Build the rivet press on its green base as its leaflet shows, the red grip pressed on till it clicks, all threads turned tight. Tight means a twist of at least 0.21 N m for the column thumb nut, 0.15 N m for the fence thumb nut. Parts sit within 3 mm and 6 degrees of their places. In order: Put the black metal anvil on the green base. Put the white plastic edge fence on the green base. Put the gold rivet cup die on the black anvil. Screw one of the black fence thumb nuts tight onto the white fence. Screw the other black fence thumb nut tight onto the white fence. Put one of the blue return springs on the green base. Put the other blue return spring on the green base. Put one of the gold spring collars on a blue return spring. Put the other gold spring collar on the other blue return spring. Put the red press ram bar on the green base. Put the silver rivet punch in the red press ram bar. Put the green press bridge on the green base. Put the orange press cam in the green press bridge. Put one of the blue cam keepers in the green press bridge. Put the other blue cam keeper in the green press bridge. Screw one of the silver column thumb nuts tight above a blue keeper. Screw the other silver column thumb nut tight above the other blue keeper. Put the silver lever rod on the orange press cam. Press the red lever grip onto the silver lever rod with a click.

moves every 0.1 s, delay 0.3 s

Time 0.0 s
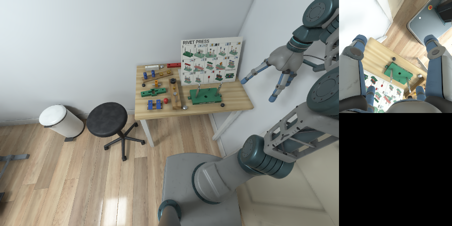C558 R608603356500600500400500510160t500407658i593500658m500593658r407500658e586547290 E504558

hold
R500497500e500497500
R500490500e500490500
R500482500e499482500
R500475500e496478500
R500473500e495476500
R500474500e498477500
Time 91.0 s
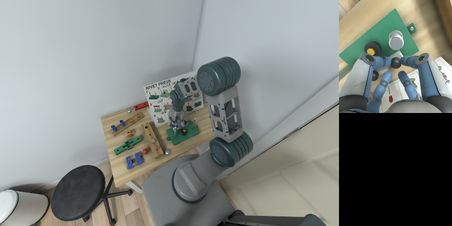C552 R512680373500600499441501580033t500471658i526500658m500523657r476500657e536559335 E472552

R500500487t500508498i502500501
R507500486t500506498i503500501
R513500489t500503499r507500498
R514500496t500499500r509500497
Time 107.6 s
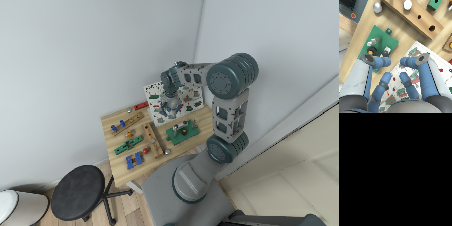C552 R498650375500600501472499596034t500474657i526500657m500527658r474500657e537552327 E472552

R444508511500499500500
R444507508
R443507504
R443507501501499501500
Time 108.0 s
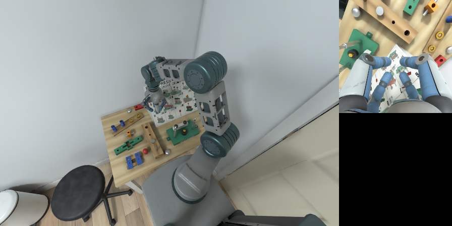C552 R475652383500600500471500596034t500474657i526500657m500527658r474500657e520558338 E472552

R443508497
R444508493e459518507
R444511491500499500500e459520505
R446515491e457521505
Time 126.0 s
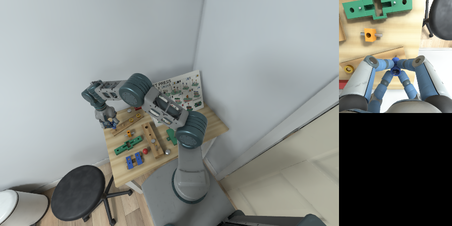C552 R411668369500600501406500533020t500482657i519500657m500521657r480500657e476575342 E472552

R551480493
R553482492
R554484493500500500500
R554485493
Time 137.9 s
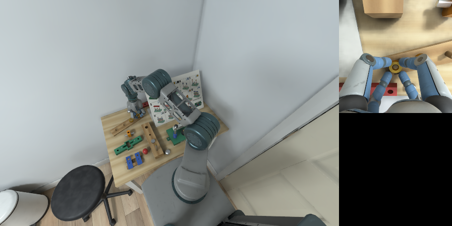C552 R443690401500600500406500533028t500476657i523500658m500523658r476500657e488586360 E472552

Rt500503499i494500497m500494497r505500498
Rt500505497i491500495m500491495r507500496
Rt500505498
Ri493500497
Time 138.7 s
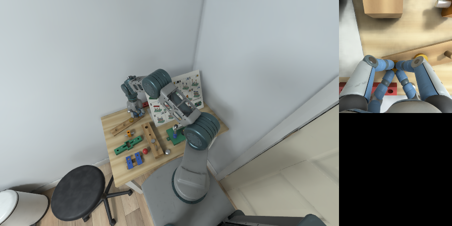C552 R443690401500600500406500533012t500483655i514500655m500514655r483500655e488586360 E472552

R500500500t500504498i490500495m500490495r509500496
R500492500t500505497i489500494m500489494r510500495
R501481499t500504498i490500495m500491496r509500496
R504468494t500502499i494500497m500494497r505500497
R509461486m500495498r505500498
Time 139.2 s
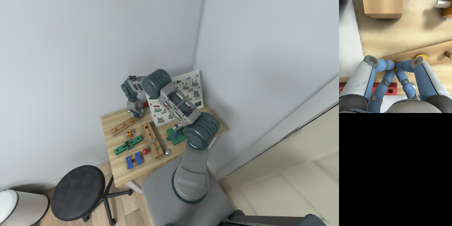C552 R443689401500600500406500533011t500483655i513500655m500513655r483500655e489585360 E472552

R516462476e524472479
R523468467i493500497m500494497r506500497
R528476462t500503499i492500496m500493496r507500496
R531483460m500492496r508500496
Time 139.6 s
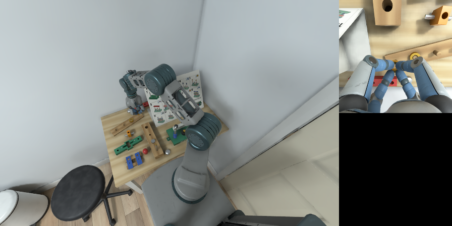C552 R448673393500600501406500533011t500483655i513500655m500513655r483500656e495575354 E472552

R536486463
R541486468m500493496r507500496
R545486475
R548486481
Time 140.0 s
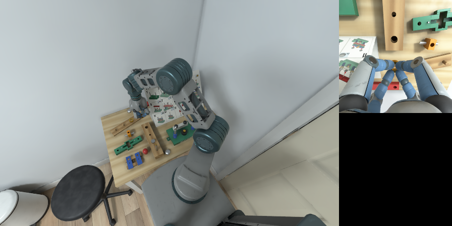C552 R459666379500600501406499533011t500483655i513500655m500513655r483500655e509563342 E472552

R551485487
R552485491
R552486494
R552486497
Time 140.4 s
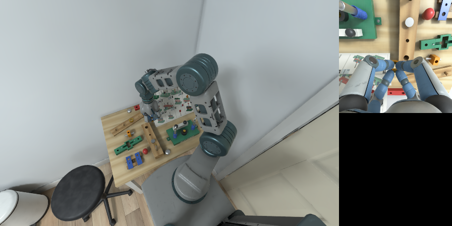C552 R481659370499600501406499533011t500483655i513500655m500513655r483500655e525555331 E472552

R552486500t500502499i494500497m500495498r505500498
R552486501t500501499i496500497m500496498r504500498
R552487501t500501500i496500498
R552488502i495500498m500495498r505500498
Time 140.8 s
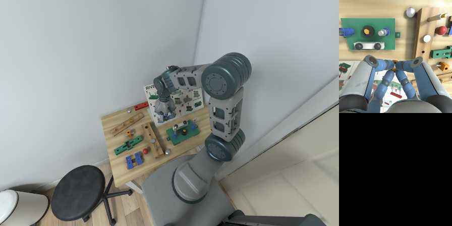C552 R500654368499600501406499533011t500483655i513500655m500513655r483500655e541550322 E472552

R553489502t500503499i494500497m500494497r506500497
R553492502i492500496m500493497r507500497
R550496502t500504498
R544502502
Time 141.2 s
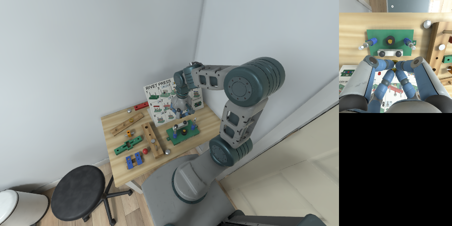C552 R522649368499600501406499533011t500483656i513500655m500513655r483500655e552548312 E472552

R529509502
R514513501
R504510500
Rt500501499i496500498m500497498r503500498
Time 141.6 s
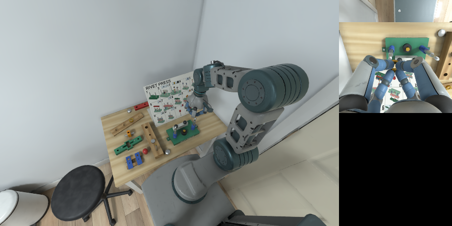C552 R540649369499600500406499533011t500483656i513500655m500513655r483500655e557548308 E472552

R500500500
hold
hold
hold
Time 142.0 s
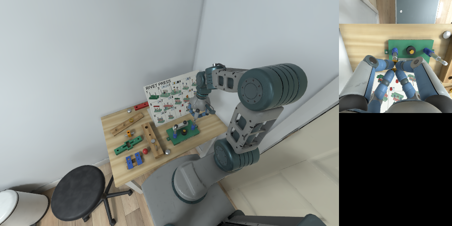C552 R541652369500600500406500533011t500482656i513500655m500513655r483500655e557548309 E472552

R499502500
R499510501
R499519500e498506511
R500522500e499508510
R500520499t500502499r504500498e498505509
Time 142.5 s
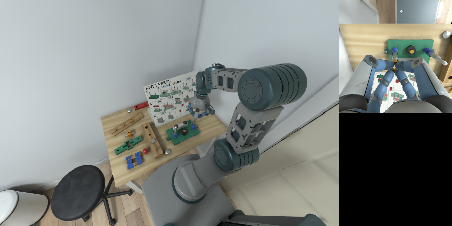C552 R541653369500600501406500533011t500482655i513500655m500513655r483500655e556549311 E472552

R500512500t500503499i494500497m500495498r505500498
Rt500502499i496500497m500497498r504500498
Ri496500498r503500499
hold
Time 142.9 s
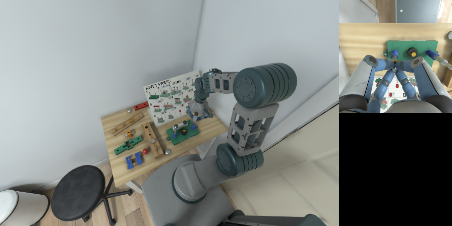C552 R541661369500600500406500533011t500482655i513500655m500513655r483500655e555551315 E472552

hold
R500500500m500497499
R500501500
R500503500
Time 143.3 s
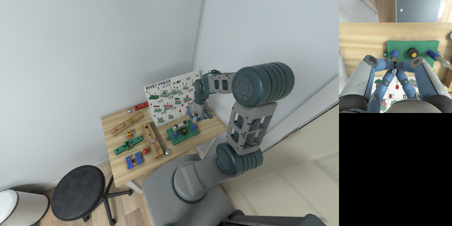C552 R541662369500600500406500533011t500482655i513500655m500513655r483500655e556551315 E472552

R500505500
R500505499
R500505500
R500504500
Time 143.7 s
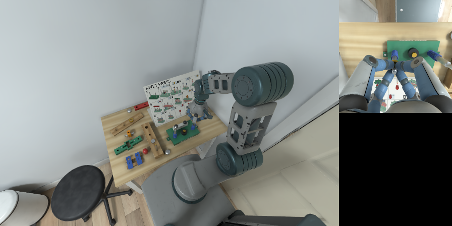C552 R541663369500600500406500533011t500482655i513500655m500513655r483500655e555551316 E472552

hold
hold
hold
R500508500
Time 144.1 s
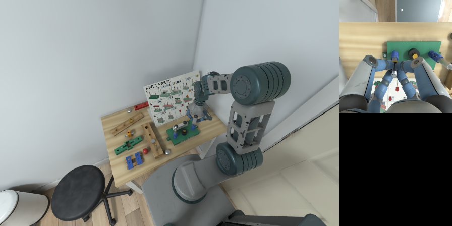C552 R541664369500600500406500533011t500482655i513500655m500513655r483500655e555551316 E472552

R500517500
R499520500
R500519500r504500498
R500513500t500503499i495500497m500495497r506500497
Rt500504499i493500497m500494497r507500497
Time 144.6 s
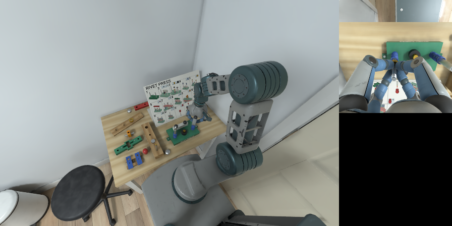C552 R541669369500600500406500533012t500482655i513500655m500513655r483500655e554553320 E472552

hold
Rt500505498r507500497
hold
R500500500
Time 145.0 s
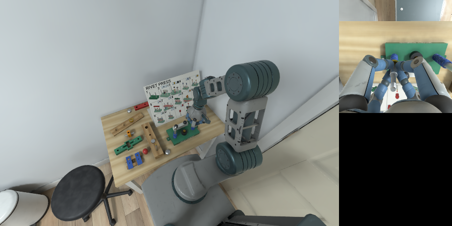C552 R541672369500600500406500533011t500482656i513500655m500512655r483500655e553554322 E472552

hold
hold
hold
R500500500
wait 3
Rt500503499i495500498m500496498r506500498
R500501500t500501499i499500499m500499499r502500499
Rt500499500i501500500m500501500r499500500
Rt500497500i503500500m500503500r496500500
R500501500499500500500t500494500i507500500m500507500r494500500
Rt500488501i516500501m500516501r487500501
R500500501t500491501m500514502r491500501
Ri510500501m500510502r494500501
hold
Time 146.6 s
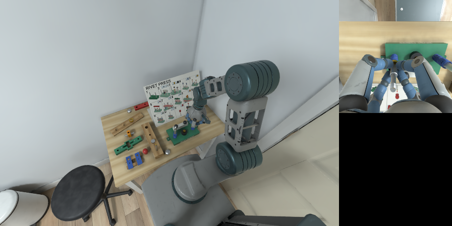C552 R541673369500600500406500533022t500477656i518500656m500518655r478500656e553554322 E472552

Ri502500501r499500501
Rt500499501
Rm500501500
hold
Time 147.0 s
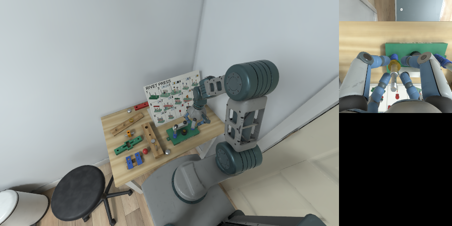C552 R541673369500600500406500533043t500469658i531500658m500530657r469500658e553554323 E472552

hold
R500497500
R500489500
R500477500
R500463500
R499453500
R493453499
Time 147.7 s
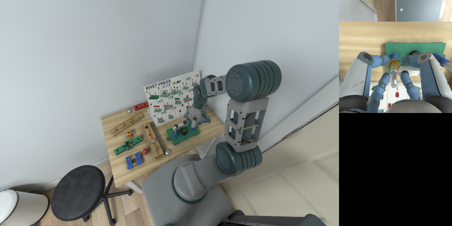C552 R541668369500600500406500533043t500469658i531500658m500531657r469500658e554552319 E472552

R483460499
R466474499
R452487499
R445499498
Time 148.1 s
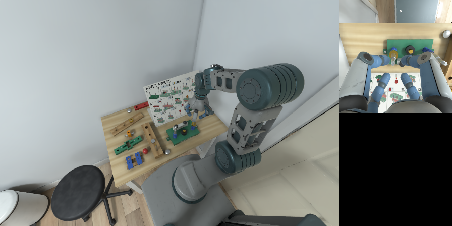C552 R538649369500600500406500533043t500469658i531500658m500531657r469500658e556548309 E472552

R444506497
R444511498
R444513499
R444514501
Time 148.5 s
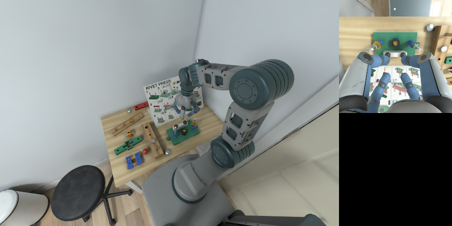C552 R517647368500600500406501533043t500469658i531500658m500531657r469500658e550548314 E472552

R444513504
R445513506
R445514509
R446514511e462518523
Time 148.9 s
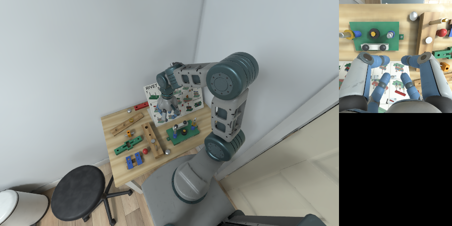C552 R490653370501600499406501533043t500469658i531500658m500531657r469500658e536551325 E472552

R446514514e461522522
R448513516
R448514519
R448515520
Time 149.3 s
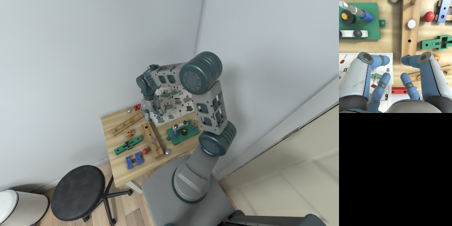C552 R470658374501600499406501533043t500469658i531500658m500531657r469500658e519558336 E472552

R450517520
R452521520
R454526520
R462532517
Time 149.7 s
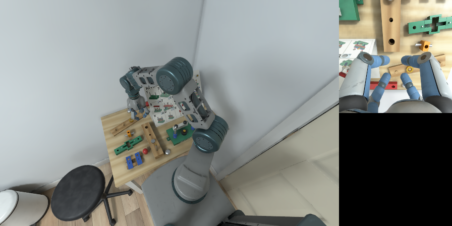C552 R449665382501600499406501533043t500469658i531500658m500531657r469500658e501567346 E472552

R472536513
R485532507
R495523503
R500512501
